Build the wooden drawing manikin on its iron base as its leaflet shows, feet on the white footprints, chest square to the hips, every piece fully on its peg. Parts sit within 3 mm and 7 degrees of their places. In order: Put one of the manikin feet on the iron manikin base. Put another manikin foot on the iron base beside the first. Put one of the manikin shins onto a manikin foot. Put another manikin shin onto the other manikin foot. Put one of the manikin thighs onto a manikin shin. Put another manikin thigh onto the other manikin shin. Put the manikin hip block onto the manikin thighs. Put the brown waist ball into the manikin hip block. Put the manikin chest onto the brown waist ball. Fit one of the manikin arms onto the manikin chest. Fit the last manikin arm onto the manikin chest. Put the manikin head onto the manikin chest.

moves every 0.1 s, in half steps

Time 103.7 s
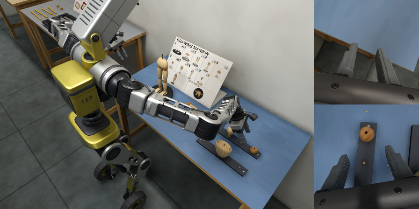C546 R609723405547584472449499414061e542649367 L444709558548582468444501417031e358642541

R539530476501518498500
R524518487501512498500
R511508495
hold
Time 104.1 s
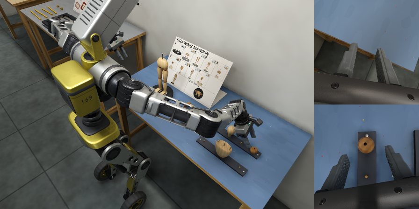C546 R614727402545584469443500418061e543652371 L444709558548582468444501417031e358642541

hold
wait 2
R507512497e505500511
R513526495
R519536491
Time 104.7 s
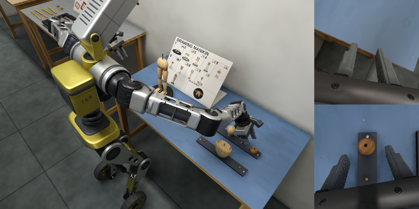C546 R615730401545584469443500418061e544652373 L444709558548582468444501417031e358642541

R519540487
R521538488
R518534488
R513526492
